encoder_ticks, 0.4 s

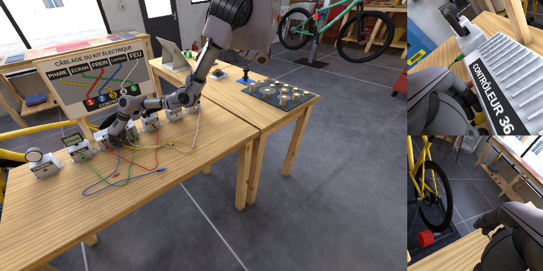R joints -12 26 133 18 -82 18, 400 -330 214, 0 2 -100, 100 0 0, 96, tips 15 -12 123, 26 106 124, 5 106 125, -16 106 122, -40 102 103. L joints 23 8 56 -26 -62 69, 567 431 45, 1 -2 -100, -48 -88 1, 22, tips 15 -29 124, 22 -67 126, 5 -64 124, -12 -41 61, -27 -37 57. Torso joints 619. Base. Camera -201 920 672, 36 -68 -63, -91 -42 -7
1912,2342,3567,2251,1118,2258,96,15,-12,123,26,106,124,5,106,125,-16,106,122,-40,102,103,2314,2138,2688,1748,1343,2830,22,15,-29,124,22,-67,126,5,-64,124,-12,-41,61,-27,-37,57,619,0,0,2048

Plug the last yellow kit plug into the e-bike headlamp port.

1911,2343,3567,2251,1118,2258,96,15,-12,123,26,105,124,5,106,125,-16,106,122,-40,102,103,2272,2144,2793,1763,1273,2823,23,15,-29,125,22,-67,126,5,-67,126,-12,-40,65,-27,-38,59,619,0,0,2048
